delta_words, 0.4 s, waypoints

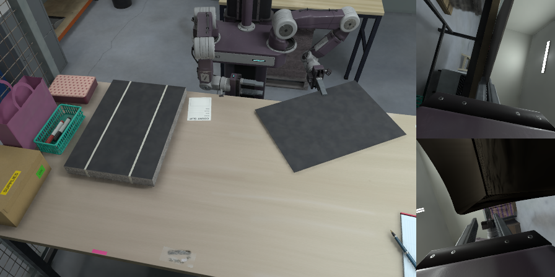R 201 1121 1253, 97 -1 -24, 1 100 2, 44. L 485 1120 1199, 7 2 -100, 1 -100 -2, 2. Camera 1891, -3 76 65, 100 4 0

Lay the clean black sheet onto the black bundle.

R right 0 L right 54 up 4 near 8 cw 26 close 2
